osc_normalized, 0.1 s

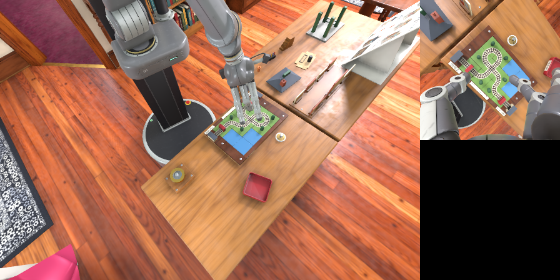R 452 274 152, 25 24 -94, 86 -50 10, 84, tips 0 -54 176, 30 124 157, 0 53 178, -30 122 159. Base. Camera 835 -41 753, -43 14 -89, 47 88 -9

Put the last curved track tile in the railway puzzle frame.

[0.001, -0.006, 0.026, 0.001, -0.002, 0.008, -0.11, 0.000, 0.000, 0.000, 0.000, 0.000, 0.000, 0.000, 0.000, 0.000, 0.000, 0.000, 0.000, 0.000, 0.000, 0.000]
